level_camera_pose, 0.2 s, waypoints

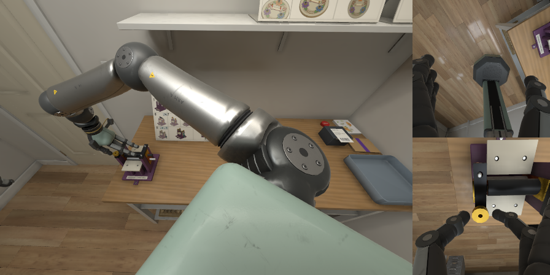R -421 523 375, 3 100 1, 100 -3 4, 32, tips 0 -26 145, 23 97 134, 0 24 146, -23 99 133. L -547 330 84, 0 100 0, 59 0 81, 126, tips 0 76 145, 23 -74 147, 0 -74 147, -23 -74 147. Base. Head -54 48. Camera 703, 0 75 67, 100 0 0
R395631344503600501600497504032t500500500i500500500m500500500r500500500 L363583271500600500559500581126t500500500i500500500m500500500r500500500 B500500500 E500500

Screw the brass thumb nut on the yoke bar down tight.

R395631344501600503556497583031t500499500i500505495r500504496
